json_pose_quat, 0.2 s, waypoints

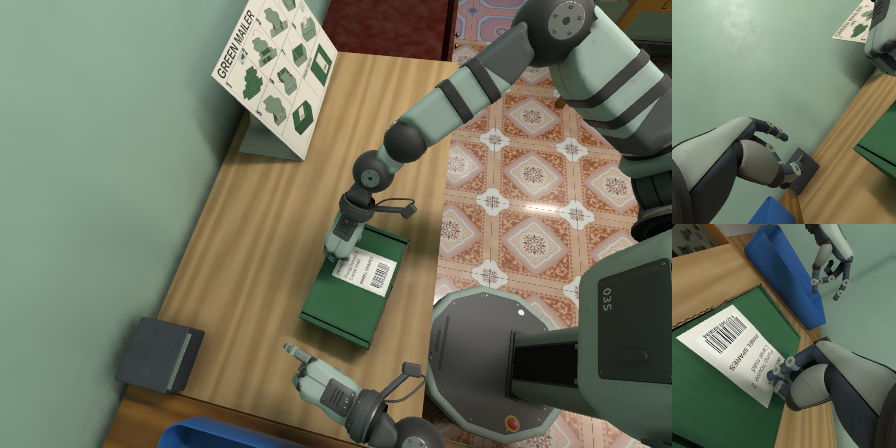R 538 -36 888, 11 1 -99, 26 97 4, 0, tips 11 38 99, 23 42 106, 3 39 104, -11 42 102. L 537 176 960, 62 -12 -78, -76 17 -63, 6, tips 14 -26 104, 18 -75 105, 1 -15 86, -8 -36 46. Base. Camera 450 149 1510, 18 -36 -92, -95 -29 -7
{"right": {"position": [0.538, -0.036, 0.888], "rotation": [0.052, 0.130, 0.990, 0.014], "gripper": 0.000, "thumb": [0.011, 0.038, 0.099], "index": [0.023, 0.042, 0.106], "middle": [0.003, 0.039, 0.104], "ring": [-0.011, 0.042, 0.102]}, "left": {"position": [0.537, 0.176, 0.960], "rotation": [0.213, -0.592, 0.734, -0.256], "gripper": 0.006, "thumb": [0.014, -0.026, 0.104], "index": [0.018, -0.075, 0.105], "middle": [0.001, -0.015, 0.086], "ring": [-0.008, -0.036, 0.046]}, "base": [0.000, 0.000, 0.000]}

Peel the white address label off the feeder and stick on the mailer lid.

{"right": {"position": [0.571, -0.042, 0.882], "rotation": [0.051, 0.131, 0.990, 0.010], "thumb": [0.007, 0.036, 0.100], "index": [0.021, 0.042, 0.106], "middle": [0.003, 0.040, 0.105]}, "left": {"position": [0.539, 0.175, 0.960], "rotation": [0.212, -0.593, 0.734, -0.253], "gripper": 0.007, "thumb": [0.013, -0.025, 0.104], "index": [0.018, -0.076, 0.105], "middle": [0.001, -0.015, 0.087]}, "base": [0.000, 0.000, -0.001]}
